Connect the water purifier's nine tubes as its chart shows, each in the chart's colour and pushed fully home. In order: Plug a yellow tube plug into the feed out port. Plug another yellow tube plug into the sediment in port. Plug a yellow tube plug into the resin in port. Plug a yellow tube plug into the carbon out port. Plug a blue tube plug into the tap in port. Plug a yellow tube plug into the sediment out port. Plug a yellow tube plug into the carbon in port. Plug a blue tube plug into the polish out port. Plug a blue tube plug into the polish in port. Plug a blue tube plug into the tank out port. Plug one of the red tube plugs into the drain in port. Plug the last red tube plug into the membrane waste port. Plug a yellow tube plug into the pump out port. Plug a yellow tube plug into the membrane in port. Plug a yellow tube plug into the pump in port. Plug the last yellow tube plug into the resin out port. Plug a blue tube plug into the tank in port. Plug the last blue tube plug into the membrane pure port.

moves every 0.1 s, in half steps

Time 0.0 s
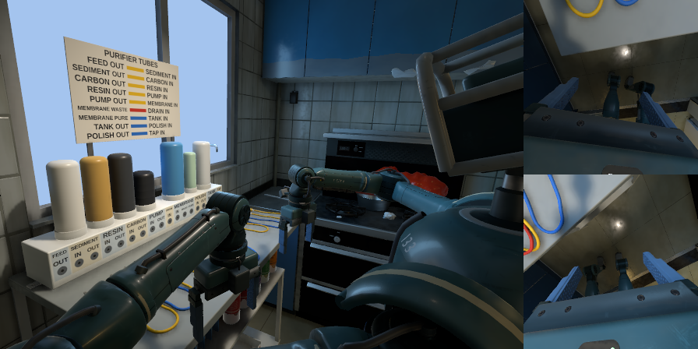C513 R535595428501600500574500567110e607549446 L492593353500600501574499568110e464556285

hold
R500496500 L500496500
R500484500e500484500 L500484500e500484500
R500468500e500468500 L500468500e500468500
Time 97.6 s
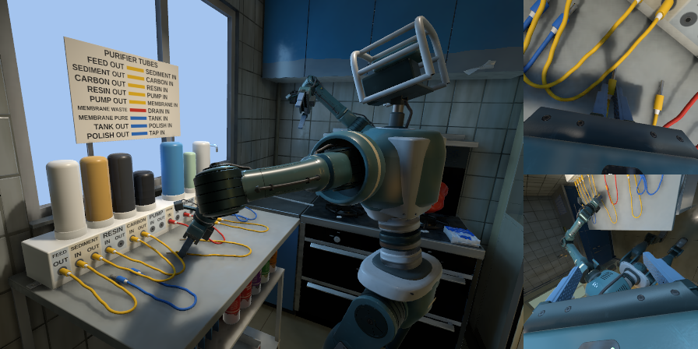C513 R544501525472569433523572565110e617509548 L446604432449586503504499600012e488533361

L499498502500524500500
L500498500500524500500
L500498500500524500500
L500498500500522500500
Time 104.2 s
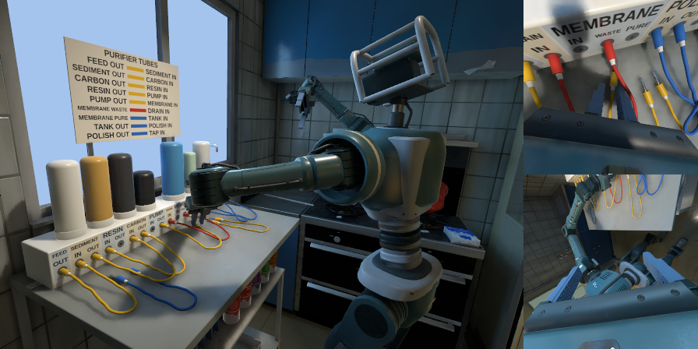C513 R544501525472569433523572565110e617509548 L446600482473589537580499560021e478539389

L499508504
L496516507
L493520508
L495520509
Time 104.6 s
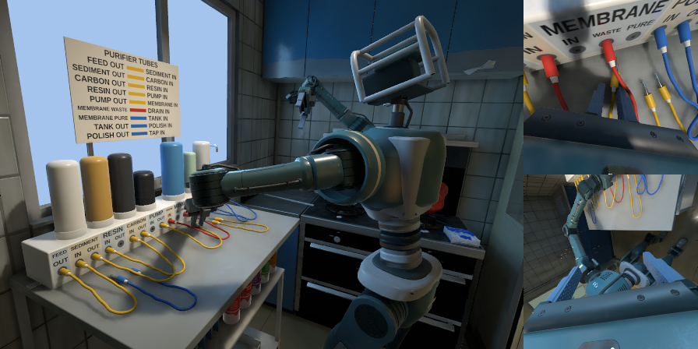C513 R544500525472569433523572565110e617509548 L445603483473589537580499560021e478540391

L496512505
hold
hold
L500502500500500500478
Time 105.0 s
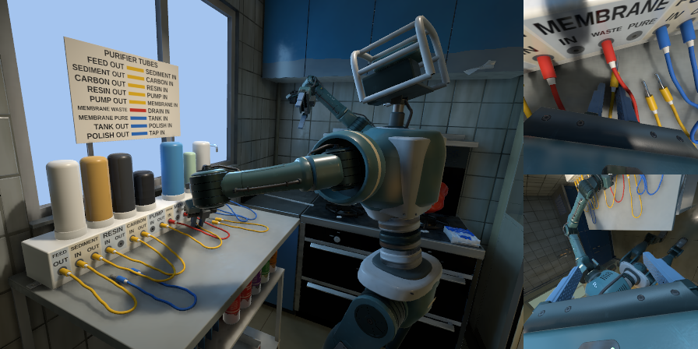C513 R544500525472569433523572565110e617509548 L445604483473589537580499560021e477541392

hold
hold
hold
L497500501500498500500
L498500499500490500500
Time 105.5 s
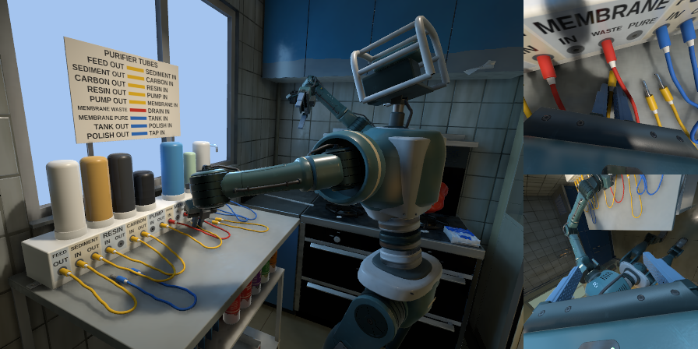C513 R544501525472569433523572565110e617509548 L445604483473589537580499560012e478541392

L497500497499478502500
L496498494499468502500
L494498494500464500500
L496498494500464500500e497494514
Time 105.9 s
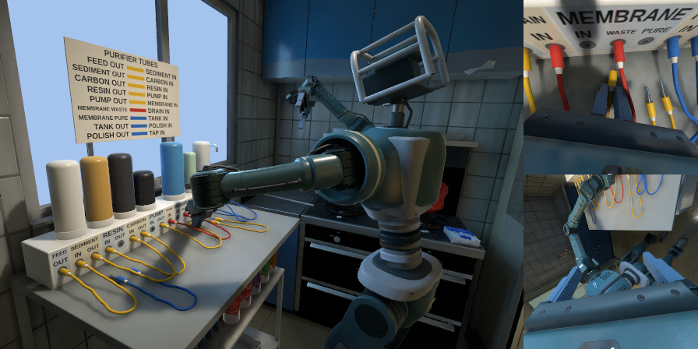C513 R544501525472569433523572565110e617509548 L444604482466589531566500575012e477541393

L496498494500464500500
L496494494500464500500
L496488492500468500500
L494470487501480503500
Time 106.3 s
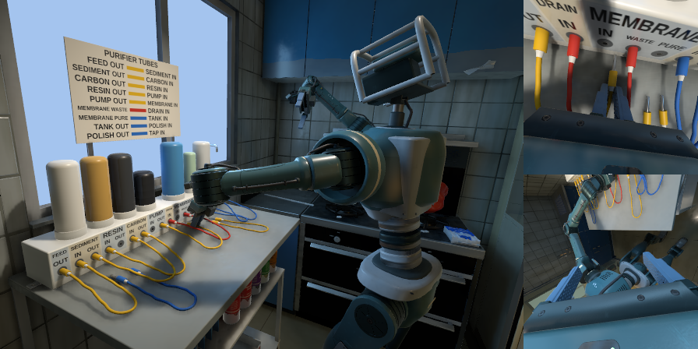C513 R544501525472569433523572565110e617509548 L443603481459589521545499589012e477540396

L489454483502492505500
L480466485502498507500
L474486489502500505500
L475498493
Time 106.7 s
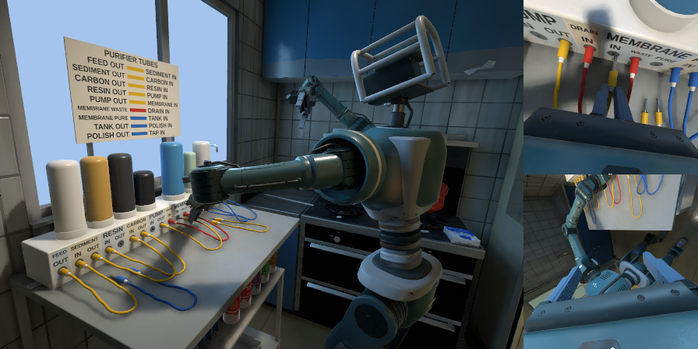C513 R544500525472569433523572565110e617509548 L442596478457588521543499590012e477539393

L476500496501498504500
hold
hold
L480502502502498507500
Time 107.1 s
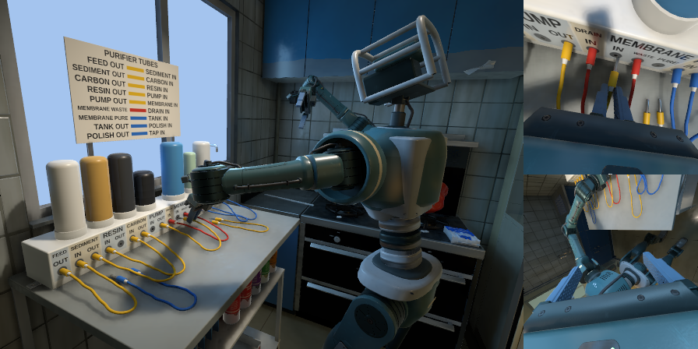C513 R545500525472569433523572565110e617509548 L441596477457588521543499590012e477538392

L480504502505496510500
L481504500505496510500
L481504500504498512500
L481504500504498512500
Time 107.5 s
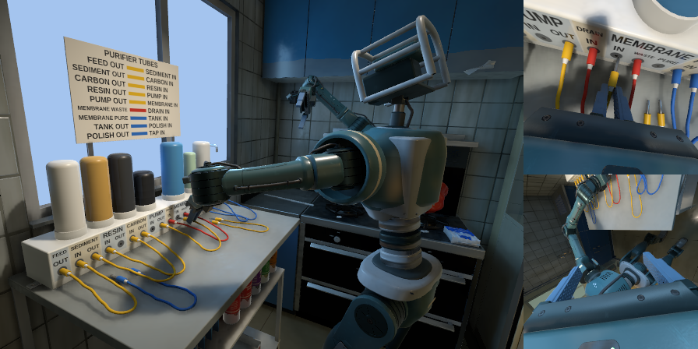C513 R544500525472569433523572565110e617509548 L441597477453585523542499591012e477539391

L481502500505496510500
L482502498505496510500
L481502500505496510500
L474502502503496510500
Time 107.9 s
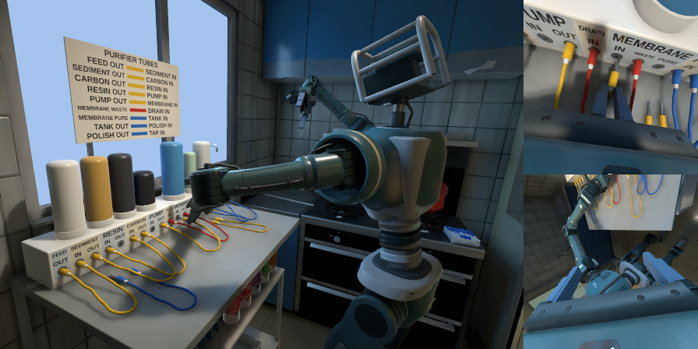C513 R544500525472569433523572565110e617509548 L441597477448582525542499591012e478539390

L464502507501496509500
L451500513
L438498521504498508500
L425494527506498513500
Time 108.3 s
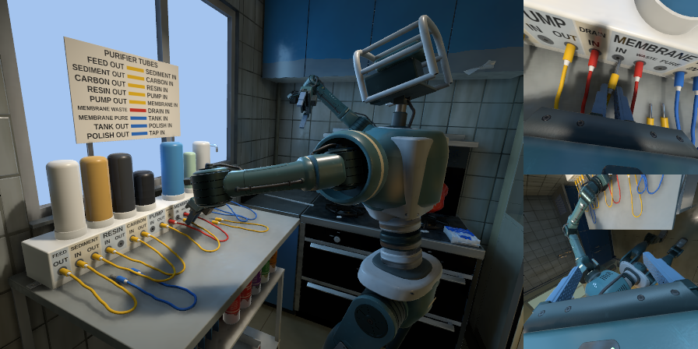C513 R545500525472569433523572565110e617509548 L439597477449582524542499591014e478540392

L422494524507496515500
L427494515
L453498513
L453498513e497498520
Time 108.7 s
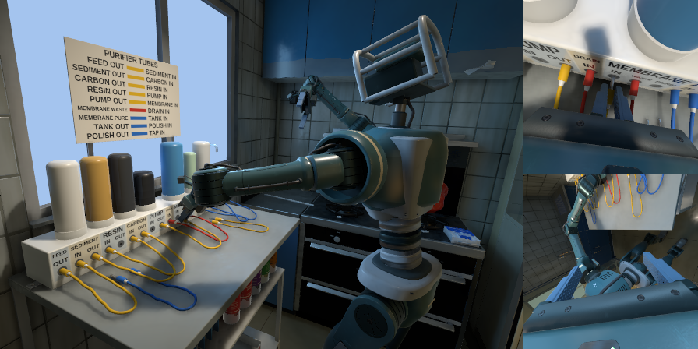C513 R545500525472569433523572565110e617509548 L432597480446580525542499591013e477541395

Le498496512
L463498508503498510500
hold
hold
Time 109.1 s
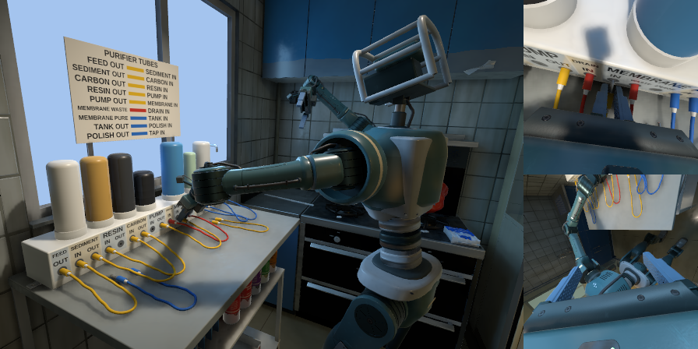C513 R545500525472569433523572565110e617509548 L431597481446580525541499591012e477540396

L468498508502498507500
L468498506501498503500
L470498507502498501500
L487502500499500497500
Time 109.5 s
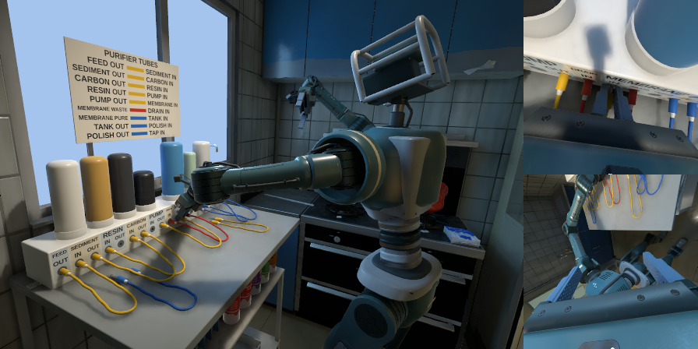C513 R544500525472569433523572565110e617509548 L429596482447581525541499591012e477540397

L488502498497498497500
L490502499498498495500
L492502499498498495500
L492502497498498495500
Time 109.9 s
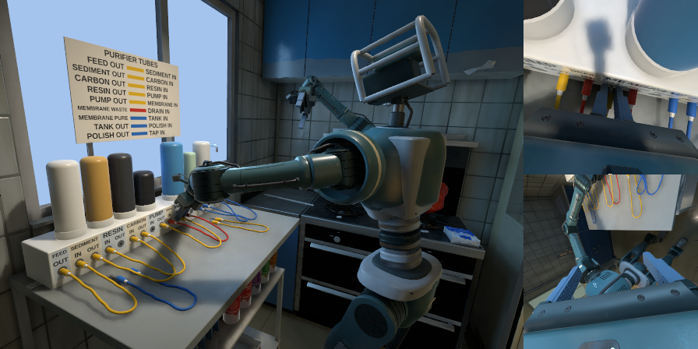C513 R544500525472569433523572565110e617509548 L429596482450583523541499591012e477539397

L495502496496498492500
L495502496496498492500
L490502499
L485502501
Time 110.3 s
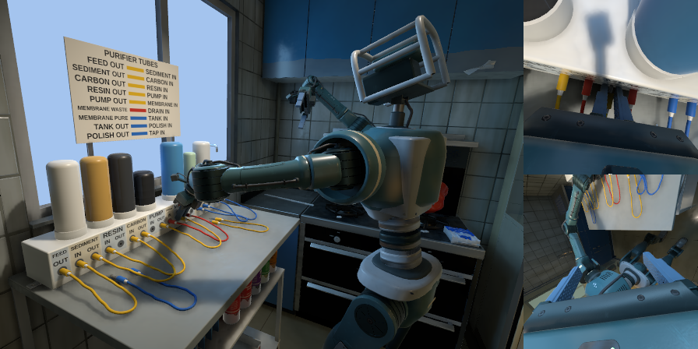C513 R544500525472569433523572565110e617509548 L429596482453586522541499591012e477539398

L483502500
L483502500498498499500
hold
hold
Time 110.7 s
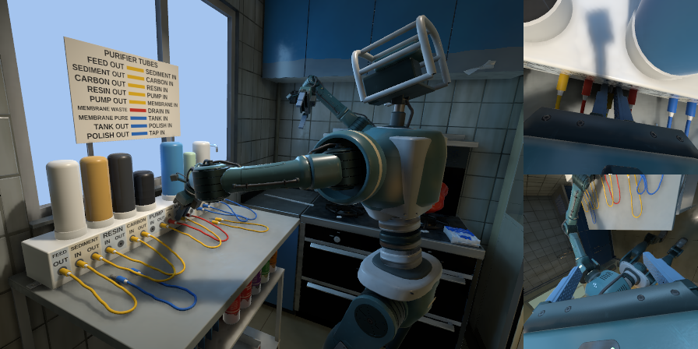C513 R545500525472569433523572565110e617509548 L429596482454586522541499591012e477539399

L483502500499498502510
L483502500499498502509
hold
hold
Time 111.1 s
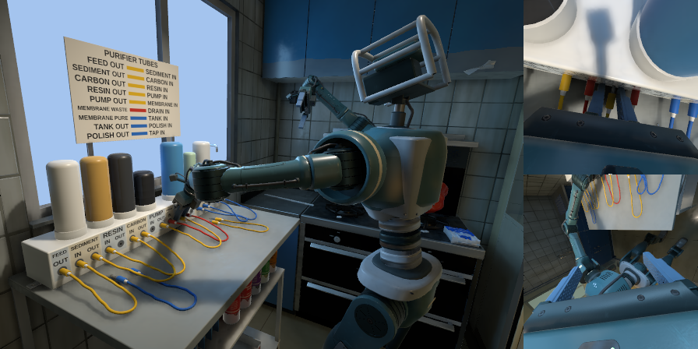C513 R544500525472569433523572565110e617509548 L429596481455586521541499591021e477539399

L489502507
L502508501
L516512495502502505479
L519512494
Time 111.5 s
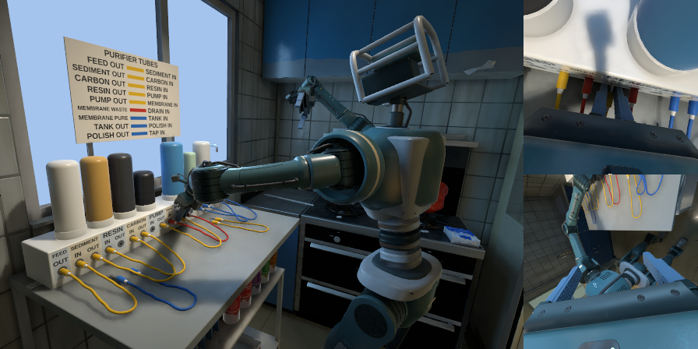C513 R544501526472569433524572565110e617509548 L430596481452585523542499591013e477539398

L511508491
hold
L507508492
L499508496
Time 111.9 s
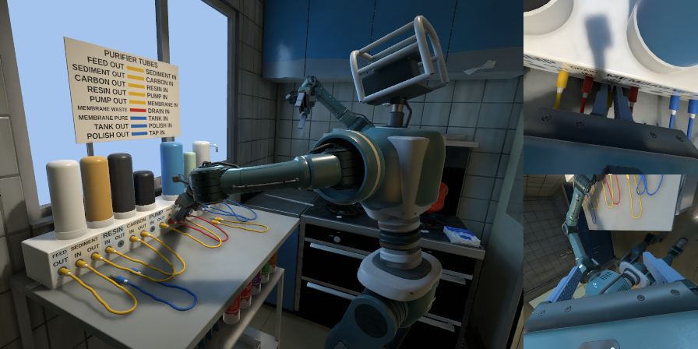C513 R544501526472569433523572565110e617509548 L430597481452584523542499591012e477539397

L489506501498498499500
L477506505499498502500
L467506510501500504500
L461504510
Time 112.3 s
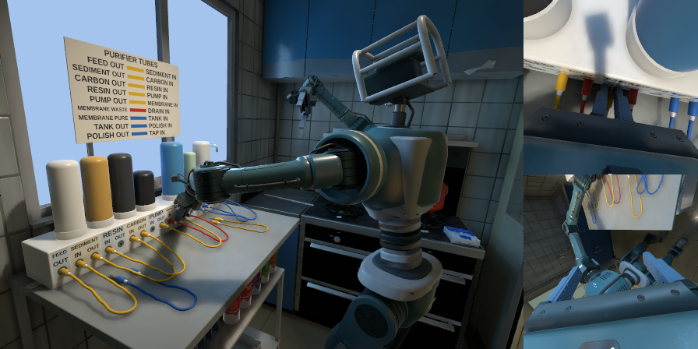C513 R545500525472569433523572565110e617509548 L429596482453585523542499591013e477540399

L458504511502498507500
hold
hold
L458506511
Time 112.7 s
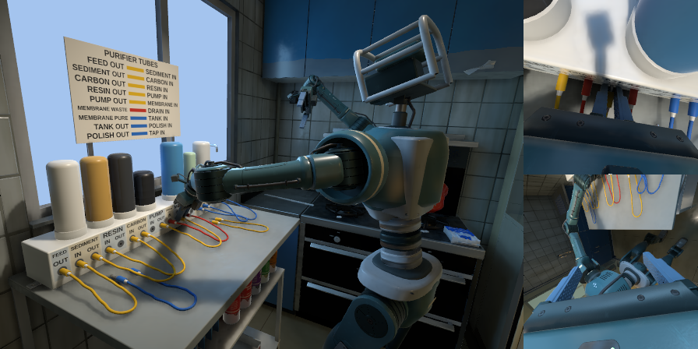C513 R546500525472569433523572565110e617509548 L429596482453585522542499591012e477540400

hold
hold
L470502507502498507500
L492510504501500498500
hold
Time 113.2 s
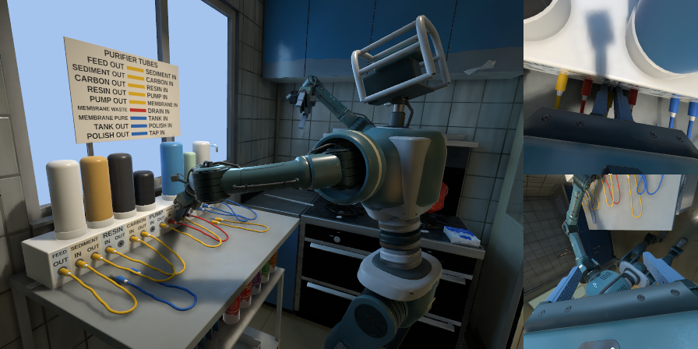C513 R544500525472569433523572565110e617509548 L429596482454586522542499591012e477540399

L492510506500500500500
hold
hold
L490510505500500500510
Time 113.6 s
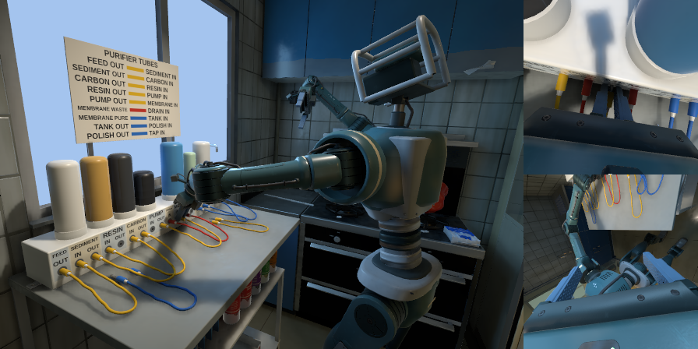C513 R544500525472569433523572565110e617509548 L429596482454586522542499591012e477540399

L492510504500500500509
L492508506
hold
L497510508
L515512501501502498500
